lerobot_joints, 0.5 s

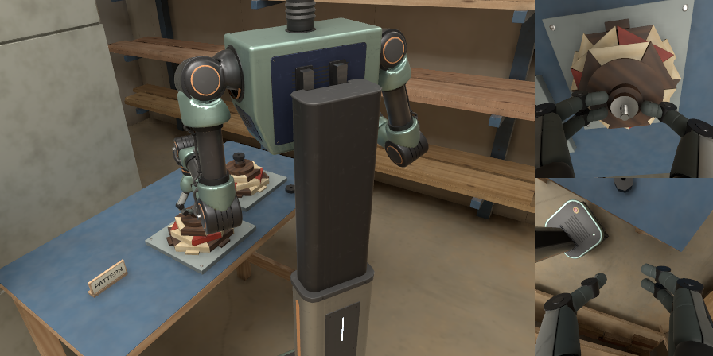R joints -7 21 122 23 -113 43, 361 -300 182, 0 0 -100, 86 -51 0, 48, tips 0 -33 146, 12 32 147, -12 32 147. L joints -14 1 117 1 -103 -69, 340 243 113, 1 0 -100, -35 94 0, 40, tips 0 30 129, 12 -27 130, -12 -28 130. Torso joints 931. Base. Camera -817 442 883, 81 -32 -50, -39 -92 -6
{"right_j1.pos": -7.3, "right_j2.pos": 20.9, "right_j3.pos": 122.4, "right_j4.pos": 22.7, "right_j5.pos": -112.5, "right_j6.pos": 42.7, "right_grip.pos": 38, "right_thumb_x.pos": 0.0, "right_thumb_y.pos": -32.9, "right_thumb_z.pos": 145.6, "right_index_x.pos": 11.5, "right_index_y.pos": 31.9, "right_index_z.pos": 146.7, "right_middle_x.pos": -11.5, "right_middle_y.pos": 31.9, "right_middle_z.pos": 146.7, "left_j1.pos": -13.8, "left_j2.pos": 1.4, "left_j3.pos": 117.4, "left_j4.pos": 1.1, "left_j5.pos": -103.0, "left_j6.pos": -69.0, "left_grip.pos": 31, "left_thumb_x.pos": 0.0, "left_thumb_y.pos": 29.6, "left_thumb_z.pos": 128.9, "left_index_x.pos": 11.5, "left_index_y.pos": -26.9, "left_index_z.pos": 130.0, "left_middle_x.pos": -11.5, "left_middle_y.pos": -27.6, "left_middle_z.pos": 130.2, "t1.pos": 930.9, "forward.pos": 0.0, "left.pos": 0.0, "turn_left.pos": 0.0}

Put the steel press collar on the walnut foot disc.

{"right_j1.pos": -7.4, "right_j2.pos": 21.0, "right_j3.pos": 122.5, "right_j4.pos": 22.8, "right_j5.pos": -112.5, "right_j6.pos": 42.7, "right_grip.pos": 38, "right_thumb_x.pos": 0.0, "right_thumb_y.pos": -32.2, "right_thumb_z.pos": 145.7, "right_index_x.pos": 11.5, "right_index_y.pos": 32.2, "right_index_z.pos": 146.8, "right_middle_x.pos": -11.5, "right_middle_y.pos": 32.4, "right_middle_z.pos": 146.7, "left_j1.pos": -13.7, "left_j2.pos": 1.9, "left_j3.pos": 119.2, "left_j4.pos": 2.0, "left_j5.pos": -104.6, "left_j6.pos": -68.6, "left_grip.pos": 36, "left_thumb_x.pos": 0.0, "left_thumb_y.pos": 33.6, "left_thumb_z.pos": 130.9, "left_index_x.pos": 11.5, "left_index_y.pos": -28.7, "left_index_z.pos": 130.5, "left_middle_x.pos": -11.5, "left_middle_y.pos": -28.6, "left_middle_z.pos": 130.7, "t1.pos": 930.8, "forward.pos": 0.1, "left.pos": 0.1, "turn_left.pos": 0.0}
